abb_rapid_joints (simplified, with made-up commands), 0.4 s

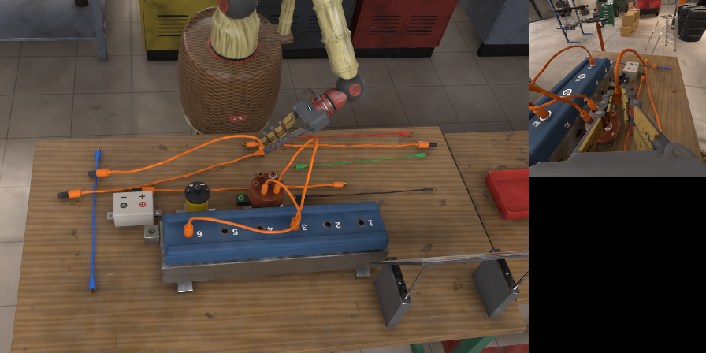R joints -27 4 49 87 -66 75 -38, 570 0 1053, 27 -85 -45, -96 -28 -4, 15. Torso joints 217. Base. Camera 1589 -351 2262, -59 21 -78, 20 97 11
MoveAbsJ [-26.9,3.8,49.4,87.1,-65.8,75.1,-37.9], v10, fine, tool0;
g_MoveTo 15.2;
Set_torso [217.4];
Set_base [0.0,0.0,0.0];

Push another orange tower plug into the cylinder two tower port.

MoveAbsJ [-26.1,14.3,50.9,80.1,-74.5,79.0,-33.6], v150, fine, tool0;
g_MoveTo 0.2;
Set_base [-0.1,0.1,0.0];
